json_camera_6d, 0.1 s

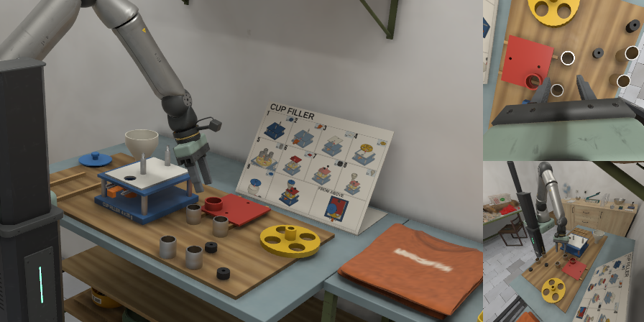R -99 59 1670, 29 93 23, -31 31 -90, 52. Base. Camera 1590, 5 -93 -35
{"arm": {"position": [-0.099, 0.059, 1.670], "rotation": [0.907, -0.187, -0.377, -0.309, 0.313, -0.898], "gripper": 0.052}, "base": [0.000, 0.000, 0.000]}

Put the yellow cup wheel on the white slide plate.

{"arm": {"position": [-0.049, 0.074, 1.658], "rotation": [0.896, -0.290, -0.335, -0.235, 0.332, -0.914], "gripper": 0.052}, "base": [0.000, 0.000, 0.000]}
